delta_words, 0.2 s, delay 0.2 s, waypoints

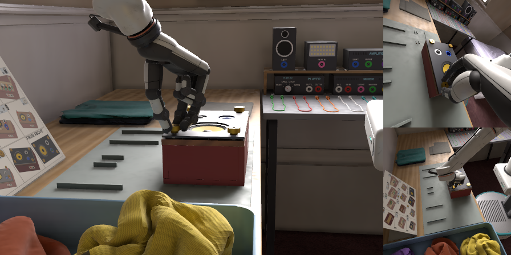R -42 209 942, -1 100 1, 76 0 65, 15, tips 20 50 175, 34 86 177, 8 85 176, -14 61 79, -31 59 72. Base. Camera 347, 0 23 97, 100 2 0

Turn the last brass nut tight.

R right 1 down 1 away 2 tipnear 1 cw 49 close 15t505529489i497484495m500489496r500500499l501499501 B500500500
